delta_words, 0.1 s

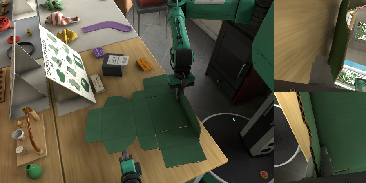R 179 731 569, 4 97 -24, -99 0 -13, 3. L -75 747 309, -23 37 90, -9 -93 36, 0. Base. Camera 798, -2 77 64, 100 3 0

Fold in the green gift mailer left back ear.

R right 0 tipaway 0 close 2 L left 5 up 7 away 30 cw 1 open 1 B500500500
